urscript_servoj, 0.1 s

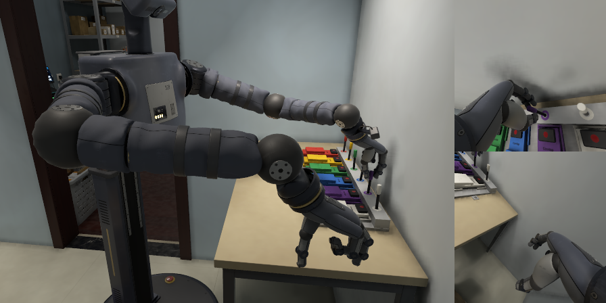R joints 90 47 -96 74 98 -48 -11, 671 -261 982, 0 -1 -100, 82 57 0, 79, tips 15 0 125, 24 93 126, 6 94 126, -10 40 66, -21 39 60. L joints 66 30 -62 69 29 -86 75, 702 290 927, 1 0 -100, -72 -69 -1, 14, tips 15 -31 125, 24 -59 125, 6 -61 125, -10 -40 63, -21 -40 56. Torso joints 707. Base. Camera 730 -745 1346, -44 83 -34, 89 46 -1
servoj([1.5757, 0.8222, -1.6751, 1.2924, 1.7097, -0.8396, -0.1892]) # right
rq_move(45) # right
set_thumb([0.015, 0.000, 0.125]) # right
set_index([0.024, 0.093, 0.126]) # right
set_middle([0.006, 0.094, 0.126]) # right
set_ring([-0.010, 0.040, 0.066]) # right
set_little([-0.021, 0.039, 0.060]) # right
servoj([1.1531, 0.5297, -1.0827, 1.1987, 0.5064, -1.4993, 1.3101]) # left
rq_move(219) # left
set_thumb([0.015, -0.031, 0.125]) # left
set_index([0.024, -0.059, 0.125]) # left
set_middle([0.006, -0.061, 0.125]) # left
set_ring([-0.010, -0.040, 0.063]) # left
set_little([-0.021, -0.040, 0.056]) # left
set_torso([0.707])
set_base([0.000, 0.000, 0.0000])

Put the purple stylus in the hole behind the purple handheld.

rq_move(44) # right
rq_move(156) # left
set_thumb([0.015, -0.019, 0.125]) # left
set_index([0.024, -0.073, 0.125]) # left
set_middle([0.006, -0.074, 0.125]) # left
set_ring([-0.010, -0.040, 0.065]) # left
set_little([-0.021, -0.040, 0.058]) # left
set_base([0.000, 0.000, 0.0001])
